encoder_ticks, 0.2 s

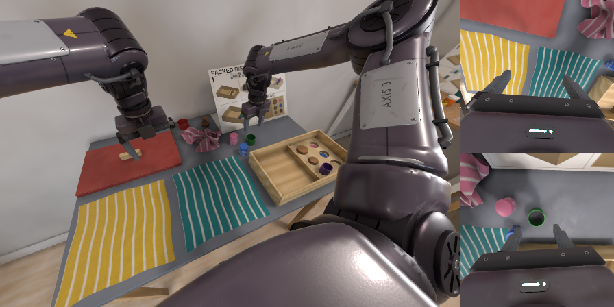R joints -47 141 23 81 -59 37 123, 547 -404 100, 0 0 -100, 0 -100 0, 66. L joints 126 3 -114 77 -78 40 160, 512 -10 198, 0 0 -100, 0 -100 0, 110. Torso joints 626. Base. Head -30 48. Camera 125 -41 535, 58 -33 -75, -50 -87 0
1517,3654,2310,2968,1375,2470,3444,66,3485,2078,752,2919,1160,2502,3873,110,626,0,0,2048,1707,2595

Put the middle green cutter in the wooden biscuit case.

1479,3649,2319,2964,1404,2446,3459,66,3486,2079,752,2921,1160,2502,3874,110,626,0,0,2048,1709,2595
